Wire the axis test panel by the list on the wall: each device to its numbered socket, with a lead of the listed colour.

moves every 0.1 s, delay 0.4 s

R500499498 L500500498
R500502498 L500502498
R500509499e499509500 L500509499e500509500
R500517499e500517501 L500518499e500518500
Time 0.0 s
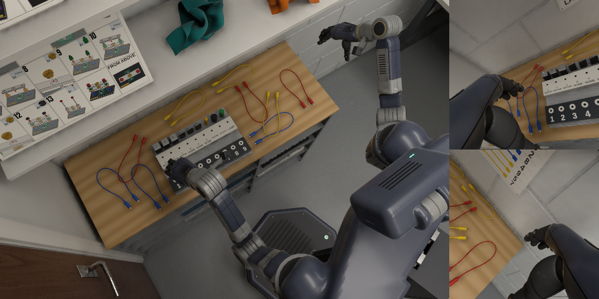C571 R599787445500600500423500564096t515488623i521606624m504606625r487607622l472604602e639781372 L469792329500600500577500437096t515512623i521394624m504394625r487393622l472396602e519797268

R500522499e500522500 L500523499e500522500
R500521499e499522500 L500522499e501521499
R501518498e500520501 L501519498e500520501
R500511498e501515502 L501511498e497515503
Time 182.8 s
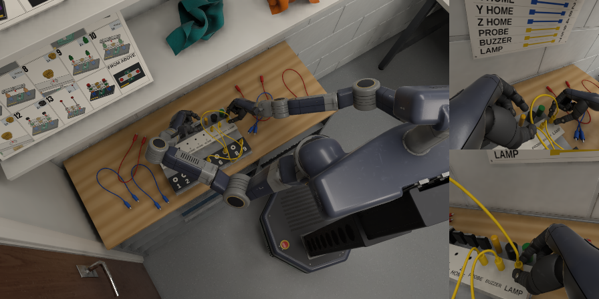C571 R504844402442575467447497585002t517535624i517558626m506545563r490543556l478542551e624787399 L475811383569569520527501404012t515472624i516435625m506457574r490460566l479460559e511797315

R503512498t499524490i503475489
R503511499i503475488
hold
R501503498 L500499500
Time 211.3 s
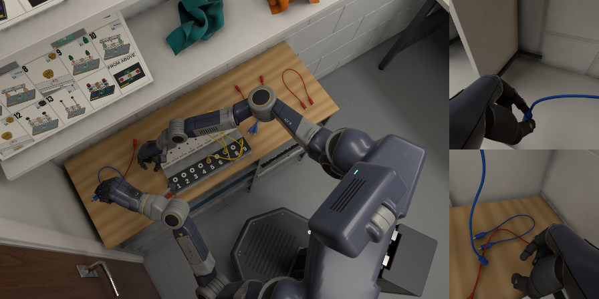C571 R429834345494591458402504521012t515528624i515566625m506544574r490540566l479539559e531763378 L408765306413547489543565437001t516464624i517441625m506455563r490457556l478458551e491803238

hold
hold
hold
hold
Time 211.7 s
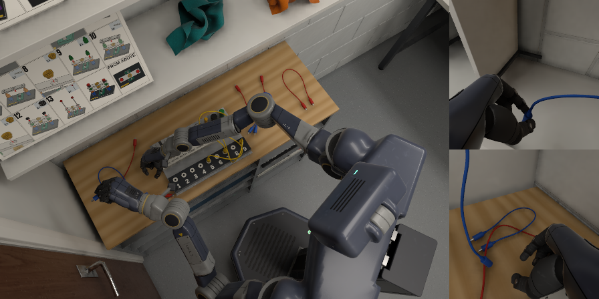C571 R428844343488587452405504532012t515528624i515566625m506544574r490540566l479539559e531769375 L408765306413547489543565437001t516464624i517441625m506455563r490457556l478458551e491803238

hold
R500498498 L500500499
hold
hold
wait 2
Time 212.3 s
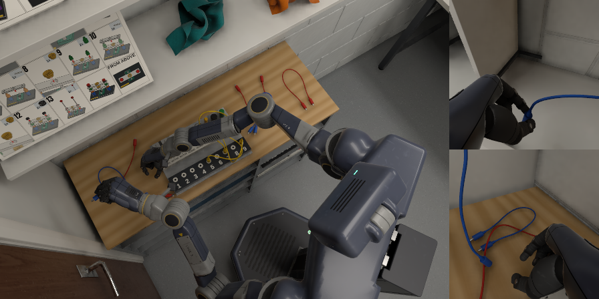C571 R428844343488587452405504532012t515528624i515566625m506544574r490540566l479539559e531770375 L408765306412547489543565437001t516464624i517441625m506455563r490457556l478458551e491803238

hold
R497504485502499503500
R493509471504498506500
R492512468505498507500
R493512473505498507500
R495512478503498505500
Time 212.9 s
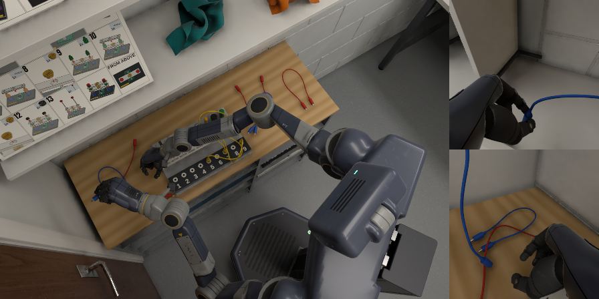C571 R428843342487587452405503532012t515528624i515566625m506544574r490540566l479539559e531770375 L408765306413547489543565437001t516464624i517441625m506455563r490457556l478458551e491803238

R497510484502499503500
R498508489 L502499500
R499506491e493502488
R501502494e496501493
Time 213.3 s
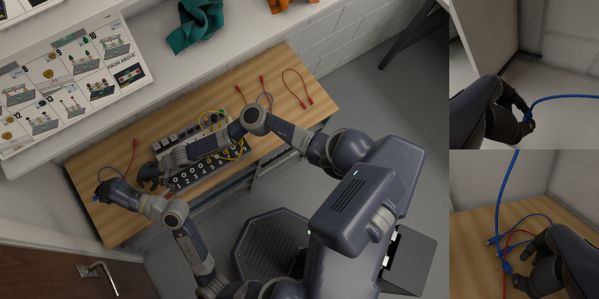C571 R424849330481588457404492528012t515528624i515566625m506544574r490540566l479539559e526771368 L407765305413547489543565437001t516464624i517441625m506455563r490457556l478458551e491803238

R501499498e499501497
hold
hold
hold
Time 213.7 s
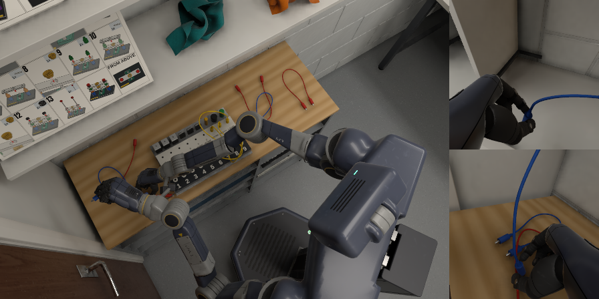C571 R422853325479589458404490527012t515528624i515566625m506544574r490540566l479539559e523773362 L408765306413547489543565437001t516464624i517441625m506455563r490457556l478458551e491803238

hold
R503498499 Lt501483494
R503497499
hold
hold
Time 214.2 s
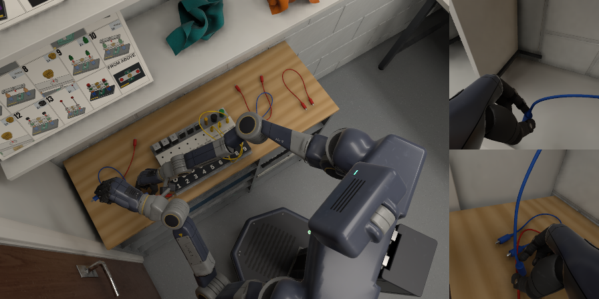C571 R422853325479589458404490527012t515528624i515566625m506544574r490540566l479539559e523773361 L408765306413547489543565437001t516464624i517441625m506455563r490457556l478458551e491803238

hold
hold
hold
Rt500502500i500498500
Rt500505500i500496500
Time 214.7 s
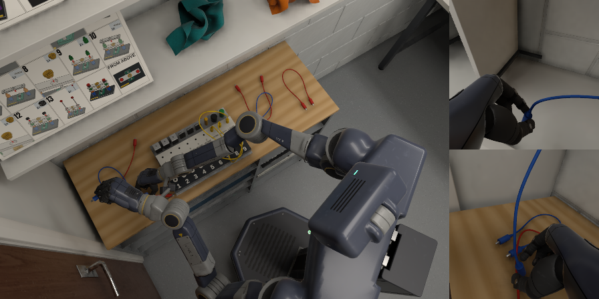C571 R422853325479589458404490527012t515528624i515566625m506544574r490540566l479539559e523772362 L408765306413547489543565437001t516464624i517441625m506455563r490457556l478458551e491803238

Ri500496500
Rt499504500i500496500
Rt499504500i500496500
Rt500504500i501496500
Rt500502500i500497500
Rt501505498i501494498r500500499
Rt501511496i502488496m500500497r500500497l500500497
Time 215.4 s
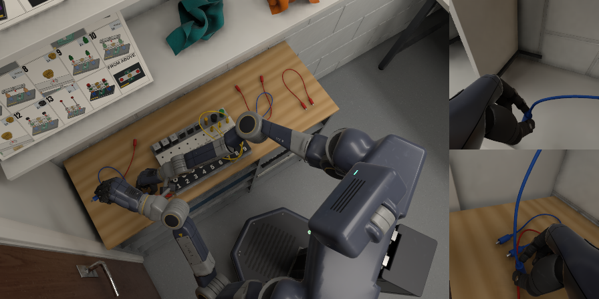C571 R422853325479589458404490527005t515532624i515562625m506544574r490540566l479539559e523772362 L408765306413547489543565437001t516464624i517441625m506455563r490457556l478458551e491803238

Rt502517494i503484494l501500497
Rm500500497r500500497
Ri502484494m500500497r500500497l501501498
Rm500500497l501501498
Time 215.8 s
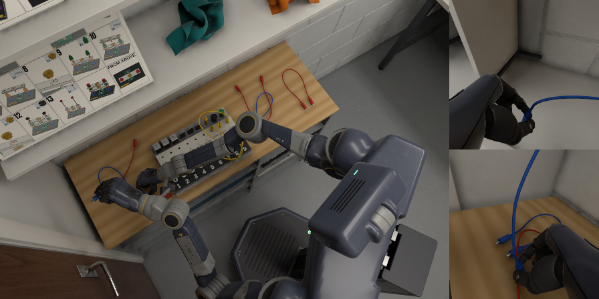C571 R422853325479589458404490527003t515534625i516559626m506544574r490540566l479539559e523772362 L408765306412547489543565437001t515464624i517441625m506455563r490457556l478458551e491803238

Rm500500497r500500497l500500498
Rt502517494m500500497r500500497l500500498
hold
Rm500500497r500501497l500501498
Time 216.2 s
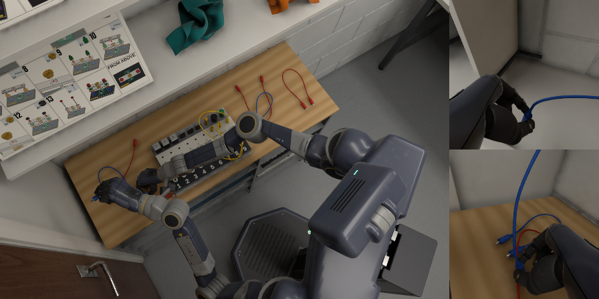C571 R422853325479589458404490527001t515535624i516558625m506544570r490540562l479539556e523772362 L408765306413547489543565437001t515464624i517441625m506455563r490457556l478458551e491803238

R502491499
R502480499m500500497l500501498
R504468501499501500500e501479517
R506458504497501500500m500501498r500501499l500501499e505475523
R513459515497501500500e514477530 L509503508501500498500
